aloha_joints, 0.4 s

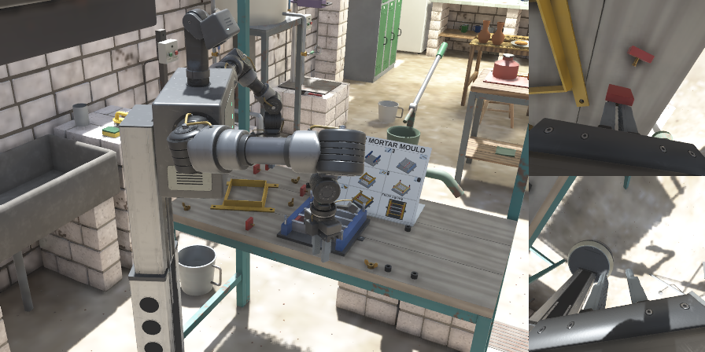R joints 103 27 -121 129 -63 -6 -25, 402 -199 1072, 0 0 -100, 53 -85 0, 32. L joints 65 90 -114 82 -41 6 65, 240 709 922, 0 0 -100, 34 94 0, 7. Torso joints 916. Base. Camera 296 -1504 1933, -4 90 -43, 100 4 1
[1.136, 1.569, -1.988, 1.430, -0.721, 0.110, 1.134, 0.06, 1.797, 0.470, -2.109, 2.245, -1.103, -0.105, -0.438, 0.29, 0.916, 0.000, 0.000, 0.000]

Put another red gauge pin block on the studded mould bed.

[1.234, 1.624, -1.824, 1.715, -0.979, -0.059, 1.277, 0.00, 1.797, 0.470, -2.109, 2.244, -1.103, -0.104, -0.440, 0.29, 0.916, 0.000, 0.000, 0.000]
